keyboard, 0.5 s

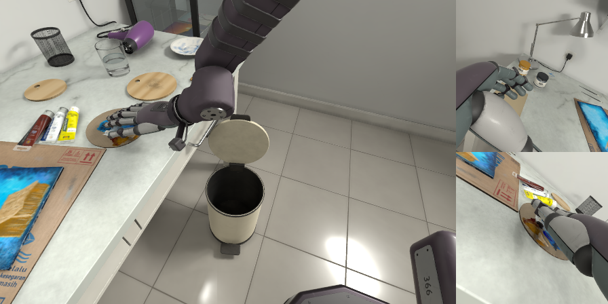R -182 424 373, -25 97 8, -91 -26 32, 31, tips 61 118 83, 27 159 110, 4 170 116, -18 161 111, -42 136 96. L -252 121 -340, -24 53 81, 96 2 27, 114, tips 15 24 137, 21 -109 141, 4 -109 141, -13 -110 136, -28 -111 118. Camera 1148, 1 76 65, 100 -2 0

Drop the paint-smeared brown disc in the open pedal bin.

R> a5 f10 w5
